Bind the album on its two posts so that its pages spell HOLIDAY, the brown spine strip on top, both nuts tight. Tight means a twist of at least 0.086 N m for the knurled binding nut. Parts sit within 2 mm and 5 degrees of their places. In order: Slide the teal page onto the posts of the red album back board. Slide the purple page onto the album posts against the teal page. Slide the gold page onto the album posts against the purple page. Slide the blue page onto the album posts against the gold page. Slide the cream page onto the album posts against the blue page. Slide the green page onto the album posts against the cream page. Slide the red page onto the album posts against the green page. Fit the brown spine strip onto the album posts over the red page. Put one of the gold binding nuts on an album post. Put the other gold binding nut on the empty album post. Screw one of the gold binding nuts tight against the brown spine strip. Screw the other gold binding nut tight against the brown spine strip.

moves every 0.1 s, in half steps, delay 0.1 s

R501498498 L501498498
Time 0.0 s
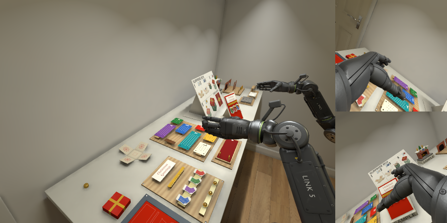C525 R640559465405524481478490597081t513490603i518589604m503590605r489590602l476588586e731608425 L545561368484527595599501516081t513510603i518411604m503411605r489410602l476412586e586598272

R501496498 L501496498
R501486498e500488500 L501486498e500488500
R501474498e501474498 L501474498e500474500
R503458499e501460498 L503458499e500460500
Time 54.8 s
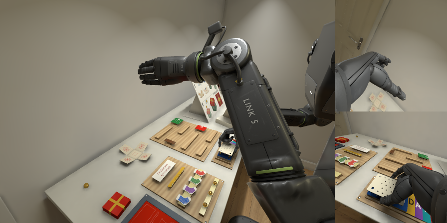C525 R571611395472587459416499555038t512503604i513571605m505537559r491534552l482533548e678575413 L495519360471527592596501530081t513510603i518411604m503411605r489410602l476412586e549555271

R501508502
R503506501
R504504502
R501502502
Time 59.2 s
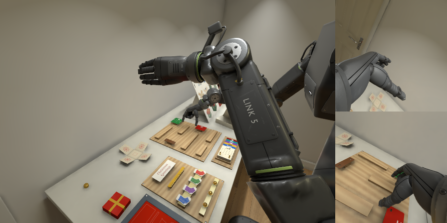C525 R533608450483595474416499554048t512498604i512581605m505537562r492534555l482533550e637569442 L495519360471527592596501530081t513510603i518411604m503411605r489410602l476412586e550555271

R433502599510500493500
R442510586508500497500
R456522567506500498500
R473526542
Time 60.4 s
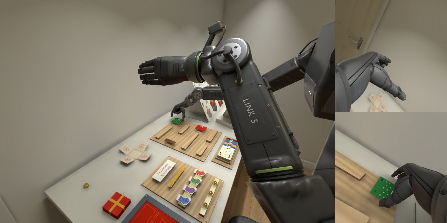C525 R518614472486597480416499554048t512498604i512581605m505537562r492534555l482533550e615558445 L495519360471527592596501530081t513510603i518411604m503411605r489410602l476412586e550555271

R504528499
hold
R502506499
hold
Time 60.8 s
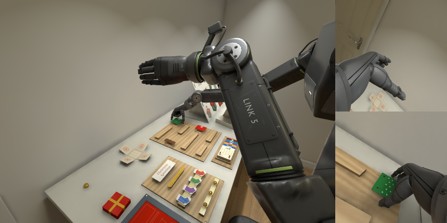C525 R519618472486597480416499555048t512498604i512581605m505537562r492534555l482533550e613559444 L495519360471527592596501530081t513510603i518411604m503411605r489410602l476412586e550555271

Rt500503500i500498500
Rt500505500i500496500
Rt500505500i500496500
Rt500505500i500496500
Rt500505500i500496500
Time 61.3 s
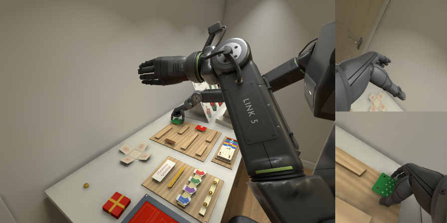C525 R518619472486597480416499555041t512503604i513577605m505537562r492534555l482533550e613559444 L495519360471527592596501530081t513510603i518411604m503411605r489410602l476412586e550555271

Ri500496500
Rt500504500i500496500
Rt500501500i500498500
R503494501t501502500i500498500m500500499r500500499l500500499
R504472499t501503500i500497500m500500498r500500498l500500498
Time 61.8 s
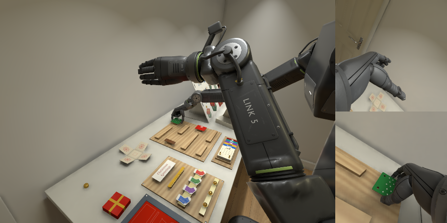C525 R518619472486597480416499555037t512506604i512574605m505537562r492534555l482533550e613559444 L495519360471527592596501530081t513510603i518411604m503411605r489410602l476412586e550555271

R507450493
R522446471t500503500m500500498r500500498
R541458446l501500499
R560476420
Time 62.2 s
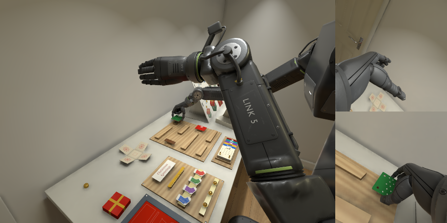C525 R520612470486597481417499555037t513506604i512573605m505537560r492534553l482533548e617560445 L495519360471527592596501530081t513510603i518411604m503411605r489410602l476412586e550555271

R572490405500500500500
R576498397e584538483
R576502397
R576502397
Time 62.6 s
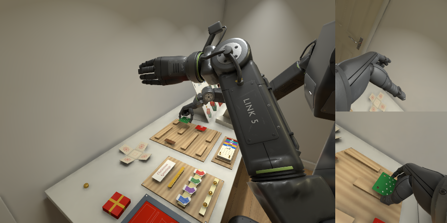C525 R531609455486597482417498555037t513506604i512573605m505537559r492534553l482533548e632568443 L496519360471527592596501529081t513510603i518411604m503411605r489410602l476412586e550555271

R576502397
R577502395
R577502395
R578502396
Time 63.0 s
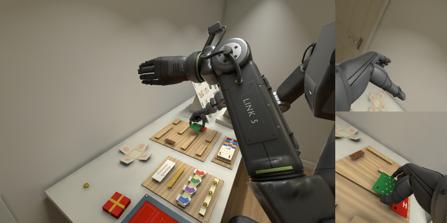C525 R545609436486597481417498555037t513506604i512573605m505537559r492534553l482533548e646573437 L495519360471527592596501529081t513510603i518411604m503411605r489410602l476412586e550555271

R576500397
R576500397e560512456
R575500396
R572502402t499503500i501497500
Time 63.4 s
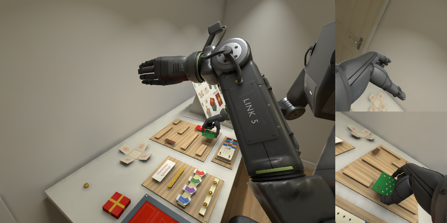C525 R558609417486597481417498555037t513506604i512573605m505537559r492534553l482533548e658576429 L496519360471527592596501530081t513510603i518411604m503411605r489410602l476412586e550555271

R567500408
R554500429
R540500448
R522500471
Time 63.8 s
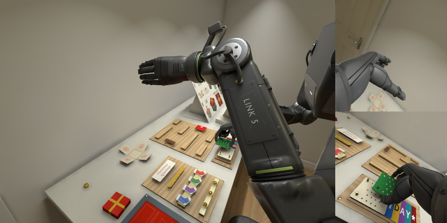C525 R570609401486597481417499555036t512506604i513573605m505537559r492534553l482533548e668577420 L496519360471527592596501530081t513510603i518411604m503411605r489410602l476412586e549555271

hold
R503500498
hold
hold
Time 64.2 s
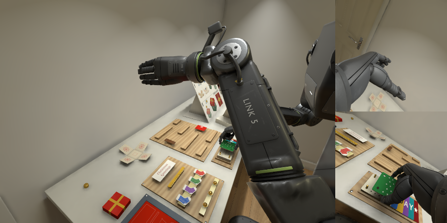C525 R573610397486597481416499555036t512506604i513573605m505537559r492534553l482533548e670577417 L495519360471527592596501530081t513510603i518411604m503411605r489410602l476412586e549555271

R495502489501500497500
R487506477499502496500
R484508472499502496500
R488510474
R493508483
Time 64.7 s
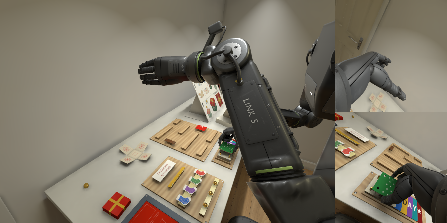C525 R571611394488597481417501556036t512506604i513573605m505537559r492534553l482533548e667579414 L495519360471527592596501530081t513510603i518411604m503411605r489410602l476412586e549555271

R499508491
R502508499t501503500i499497500
R503508501
R504508502
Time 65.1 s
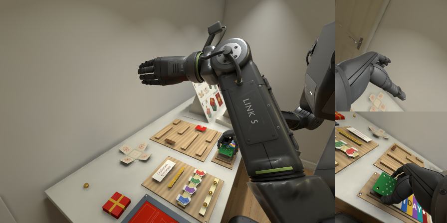C525 R570612392489597481417501556036t512506604i513573605m505537559r492534553l482533548e666579412 L495519360471527592596501530081t513510603i518411604m503411605r489410602l476412586e549555271

R504506502
R501504502
R498502501
R499500498
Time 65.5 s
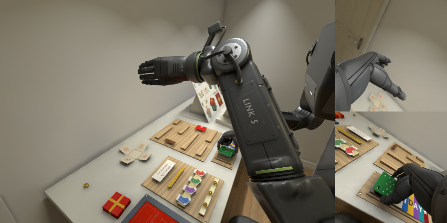C525 R570614392489597481417501556036t512506604i512573605m505537559r492534553l482533548e666579412 L495519360471527592596501530081t513510603i518411604m503411605r489410602l476412586e549555271

R501500494
R507502496e499498506
R509502499e503498508
R507502503
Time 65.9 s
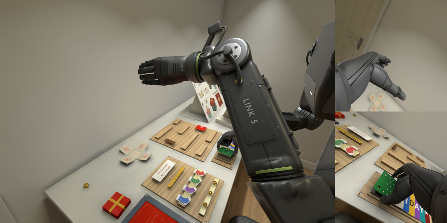C525 R570614391489597481417501556036t512506604i512573605m505537559r492534553l482533548e666579412 L495519360471527592596501530081t513510603i518411604m503411605r489410602l476412586e549555271

R502502503
R499506503
R501510502
R501508502
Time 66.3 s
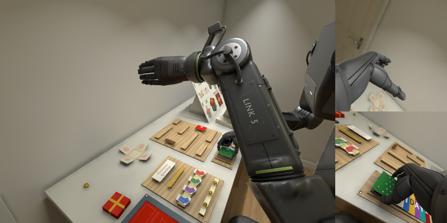C525 R570615392489597481417501556036t513506604i512573605m505537559r492534553l482533548e666579413 L495519360471527592596501530081t513510603i518411604m503411605r489410602l476412586e549555271

hold
R503502501
hold
Rt499503500i501497500
Rt499502500i501498500
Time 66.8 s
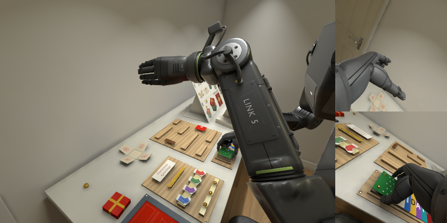C525 R570616392488597481417501556036t513506604i512573605m505537559r492534553l482533548e666579413 L495519360471527592596501530081t513510603i518411604m503411605r489410602l476412586e549555271

Rt500501500i500499500
Rt500499500i499501500
Rt500499500i499501500
Rt500498500i500502500
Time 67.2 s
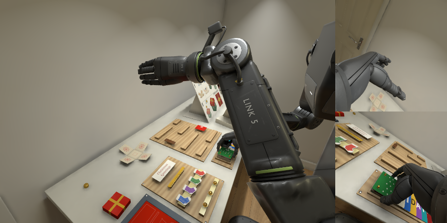C525 R570616392489597481417501556038t513505604i512574605m505537559r492534553l482533548e666579413 L495519360471527592596501530081t513510603i518411604m503411605r489410602l476412586e549555271

Rt500497500i500503500
Rt500494500i500506500
Rt500494500m500500502r500500502l500500501
hold
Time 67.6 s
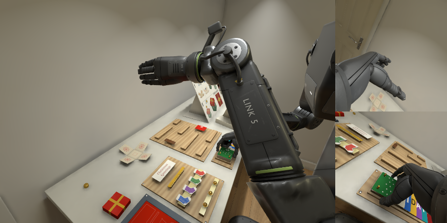C525 R570616392489597481417501556045t512501604i512579605m505537560r492534553l482533548e666579413 L495519360471527592596501530081t513510603i518411604m503411605r489410602l476412586e549555271

Rm500500502l500500501
R502494499i501500500r500500501l500500501
R501470502m500500501r500500501l500500501
R499448510
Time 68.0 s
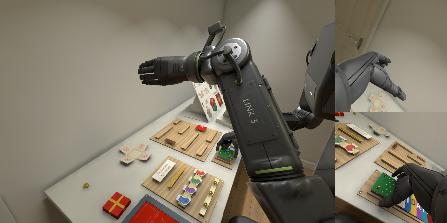C525 R570615392489597481417501556048t513498604i512580605m505537562r492534555l482533549e666579413 L495519360471527592596501530081t513510603i518411604m503411605r489410602l476412586e549555271

R490450543497500502500
R480468578495498503500
R472488607494498506500
R469496621493500507500e491476585
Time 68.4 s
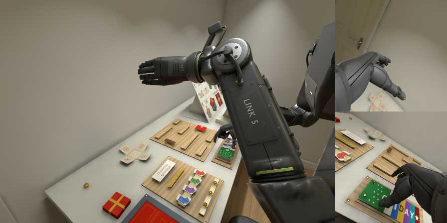C525 R567608401487597479417501555048t513498604i513580605m505537562r492534555l482533550e664579417 L495519360471527592596501530081t513510603i518411604m503411605r489410602l476412586e549555271

R469498623493500507500
R469498623493500507500
R469500621493500507500
R469500621493500507500
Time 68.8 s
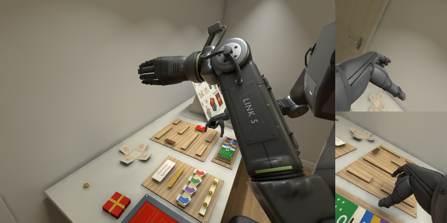C525 R561608423484595474416501555048t513498604i513580605m505537562r492534555l482533550e663574432 L495519360471527592596501530081t513510603i518411604m503411605r489410602l476412586e549555271

R469502621493500507500
R469506616494500509500
R474516596
R483526569
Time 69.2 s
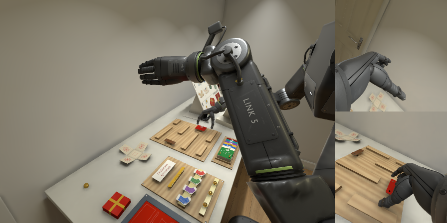C525 R554609444480593470416500554048t513498604i513580605m505537562r492534555l482533550e659568444 L496519360471527592596501530081t513510603i518411604m503411605r489410602l476412586e549555271

R494522538
hold
R501502502500500500500
hold
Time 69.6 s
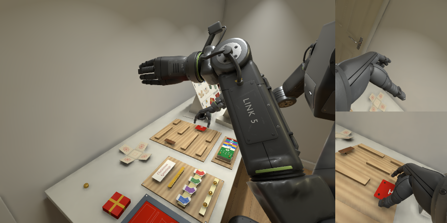C525 R553612451479593469416499555048t513498604i513580605m505537562r492534555l482533550e657567447 L496519360471527592596501530081t513510603i518411604m503411605r489410602l476412586e549555271

hold
R502514499
R502528499
R502534499
R502528499
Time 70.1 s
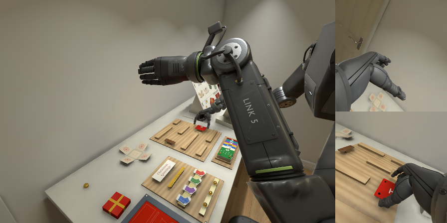C525 R553615451479593469416499554048t513498604i513580605m505537562r492534555l482533550e656567446 L496519360471527592596501530081t513510603i518411604m503411605r489410602l476412586e549555271

R502518499
hold
hold
Rt500504500i500496500
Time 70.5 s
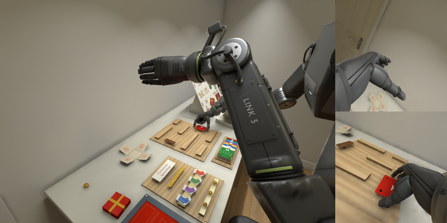C525 R553619451479593469416499555048t513498604i513580605m505537562r492534555l482533550e656568445 L496519360471527592596501530081t513510603i518411604m503411605r489410602l476412586e549555271

Rt500506500i500494500
Ri500494500
Rt500505500i500494500
Rt500505500i500494500
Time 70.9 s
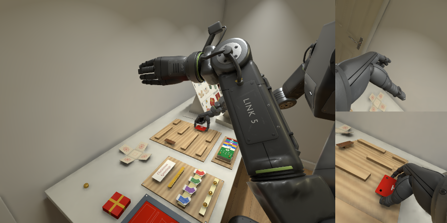C525 R553619451479593469416499555040t513503604i513574605m505537562r492534555l482533550e656568445 L496519360471527592596501530081t513510603i518411604m503411605r489410602l476412586e549555271

Rt500505500i500494500
Rt500502500i500497500
Rt500502500i500497500m500500499r500500499l500500499
R502494499m500500498r500500498
R502472499l500500498
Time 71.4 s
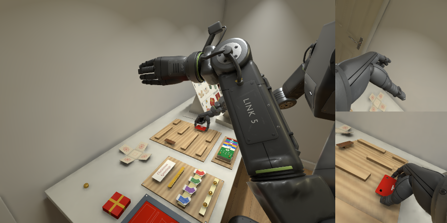C525 R553619451479593469416499555037t512504604i513572605m505537562r492534555l482533549e656568445 L496519360471527592596501530081t513510603i518411604m503411605r489410602l476412586e549555271

R506450494m500500498r500500498
R512446468
R523458437
R532478407
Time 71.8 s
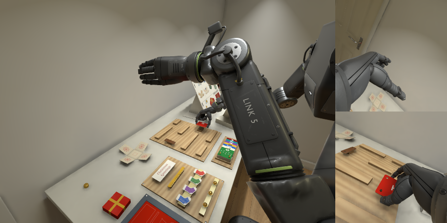C525 R554611448479593469416499555037t512504604i513572605m505537560r492534553l482533548e658567446 L496519360471527592596501530081t513510603i518411604m503411605r489410602l476412586e549555271

R540490390
R542498382
R542500379e536524438
R541500380e534522435
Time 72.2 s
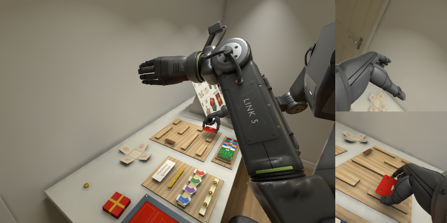C525 R561609428479593469416499555037t512504604i513572605m505537559r492534553l482533548e664571437 L496519360471527592596501530081t513510603i518411604m503411605r489410602l476412586e549555271

R541500380e532520429
R540502383e532518424
R539500388e530514425
R533500409
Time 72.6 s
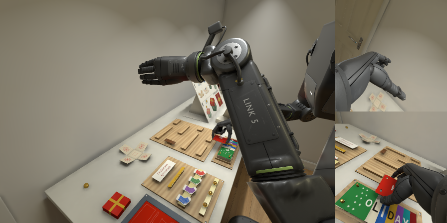C525 R568610406479593469416499555037t512504604i513572605m505537559r492534553l482533548e670575424 L496519360471527592596501530081t513510603i518411604m503411605r489410602l476412586e550555271

R524500434
R514500462
hold
hold
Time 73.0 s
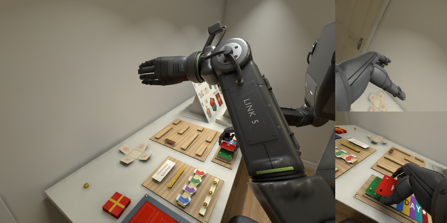C525 R572610395479593469416499555037t512504604i513572605m505537559r492534553l482533548e674576415 L495519360471527592596501530081t513510603i518411604m503411605r489410602l476412586e550555271

hold
R495504489
R486508478502498499500
R482510473
R485508477
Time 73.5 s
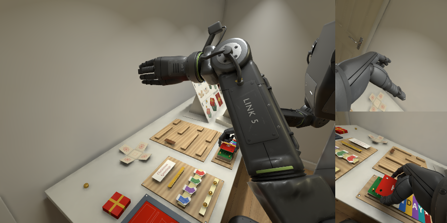C525 R571611393479593469416499554037t512504604i513572605m505537559r492534553l482533548e673577413 L496519360471527592596501530081t513510603i518411604m503411605r489410602l476412586e550555271

R493508486
R498508494
R502508499
R503508501
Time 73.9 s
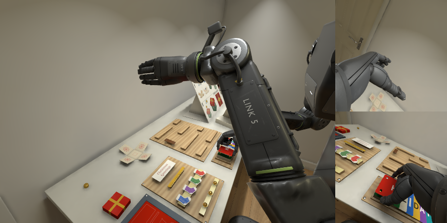C525 R568612390480593470416499554037t512504604i513572605m505537559r492534553l482533548e670578410 L495519360471527592596501530081t513510603i518411604m503411605r489410602l476412586e549555271

R504506502
R504504502
R501504502
R498502501
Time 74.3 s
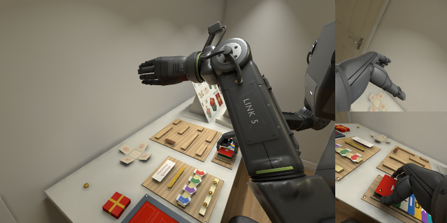C525 R568614390480593470416499554037t513504604i513571605m505537559r492534553l482533548e670578410 L495519360471527592596501530081t513510603i518411604m503411605r489410602l476412586e550555271

R499502498
R501502494
R505502497
R509502499
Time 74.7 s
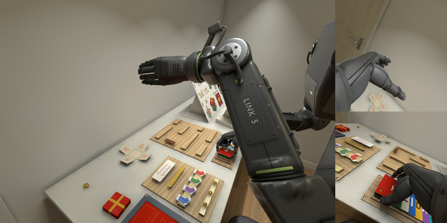C525 R568614390480593470416499554037t512504604i513571605m505537559r492534553l482533548e670578410 L495519360471527592596501530081t513510603i518411604m503411605r489410602l476412586e550555271

R507502503
R502502503
R499504503
R500506500
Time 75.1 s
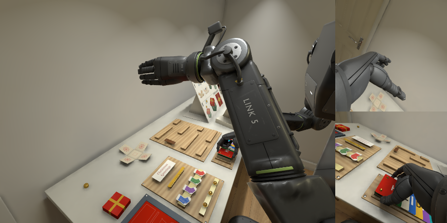C525 R568615390480593470416499554037t513504604i513572605m505537559r492534553l482533548e671578410 L495519360471527592596501530081t513510603i518411604m503411605r489410602l476412586e550555271

hold
hold
R503502501
hold
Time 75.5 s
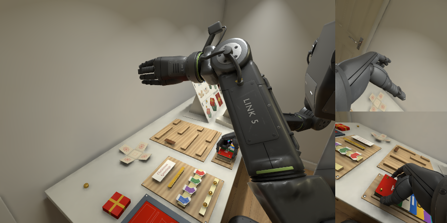C525 R568615390480593470416499554037t513504604i513572605m505537559r492534553l482533548e670578410 L495519360471527592596501530081t513510603i518411604m503411605r489410602l476412586e550555271

hold
Ri500498500
Rt500501500i500499500
Rt500499500i500501500
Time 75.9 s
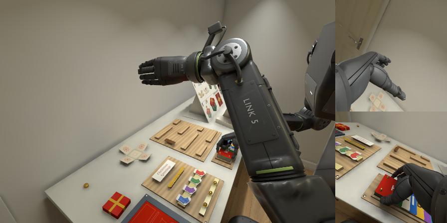C525 R568616390480593470416499554038t513504604i513572605m505537559r492534553l482533548e671578410 L495519360471527592596501530081t513510603i518411604m503411605r489410602l476412586e550555271

Rt500498500i500501500
Rt500498500i500502500
Rt500497500i500503500
Rt500494500i500507500
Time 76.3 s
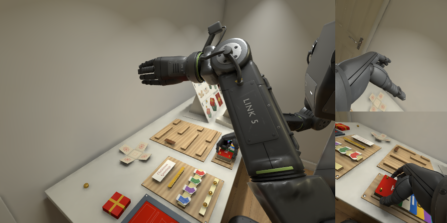C525 R568616390480593470416499554040t513503604i513573605m505537559r492534553l482533548e671578410 L495519360471527592596501530081t513510603i518411604m503411605r489410602l476412586e550555271

Rt500495500i500507500m500500502r500500502l500500501
Rt500498500
Ri500501500m500500502
R502494499r500500501l501500501
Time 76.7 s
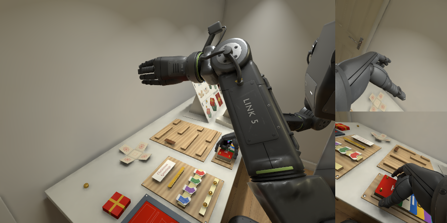C525 R568616390480593470416499554049t512497604i513581605m505537561r492534554l482533548e671578410 L495519360471527592596501530081t513510603i518411604m503411605r489410602l476412586e549555271

R500472500m500500501r500500501
R493450504498500501500l500500501
R466452518497500502500l500500501
R436470530493500504500e437512525
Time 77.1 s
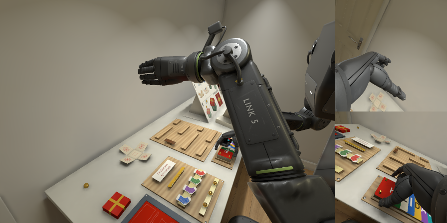C525 R568612390480593469416499554048t512498604i513581605m505537562r492534555l482533549e670578410 L495519360471527592596501530081t513510603i518411604m503411605r489410602l476412586e550555271

R409486540490500507500e417512531
R399496547488500508500e411508532
R397498546488502508500e409504529
R398500548488502508500
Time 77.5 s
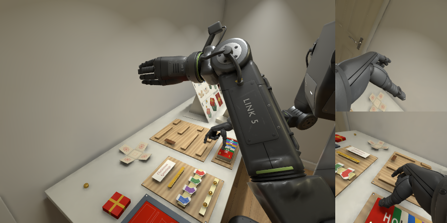C525 R553608396477591464416500554048t512498604i513581605m505537562r492534555l482533550e657580414 L495519360471527592596501530081t513510603i518411604m503411605r489410602l476412586e549555271

R397500546489502509500
R395500548489500509500e407480544
R395500548491500508500e405472553
R396500549491502508500e404462558
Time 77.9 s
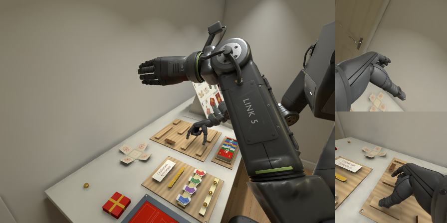C525 R533608404473587458416500554048t512498604i513581605m505537562r492534555l482533550e640579420 L495519360471527592596501530081t513510603i518411604m503411605r489410602l476412586e549555271

R398504548490502507500e406460543
R402508548490502507500e409460526
R423518539493502507500
R445526526
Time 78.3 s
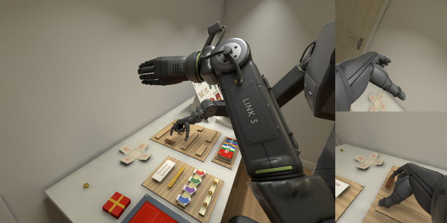C525 R514609413469583453416500554048t512498604i513581605m505537562r492534555l482533550e623572428 L495519360471527592596501530081t513510603i518411604m503411605r489410602l476412586e550555271

R472522516
hold
hold
hold
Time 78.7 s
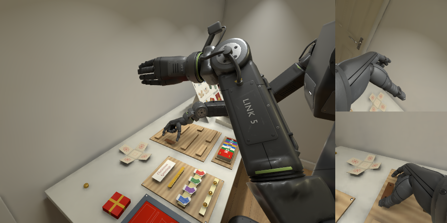C525 R506612416467581452416499555048t512498604i513581605m505537562r492534555l482533550e615569428 L495519360471527592596501530081t513510603i518411604m503411605r489410602l476412586e550555271

R502514499500500500500
R502528499
R503534501
R503528501
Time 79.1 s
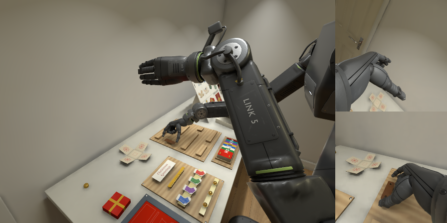C525 R506615416467581452416499555048t512498604i513581605m505537562r492534555l482533550e615569427 L495519360471527592596501530081t513510603i518411604m503411605r489410602l476412586e550555271

R504516502
hold
hold
Rt500504500i500496500
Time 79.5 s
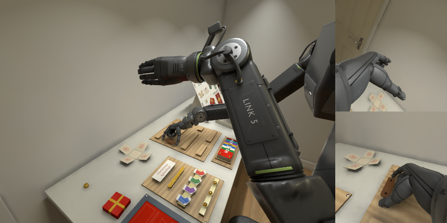C525 R506619416467581452417499555048t512498604i513581605m505537562r492534555l482533550e614569427 L495519360471527592596501530081t513510603i518411604m503411605r489410602l476412586e550555271

Rt500506500i500493500
Rt500506500
Rt500506500i500494500
Rt500505500i500494500
Rt500501500i500498500
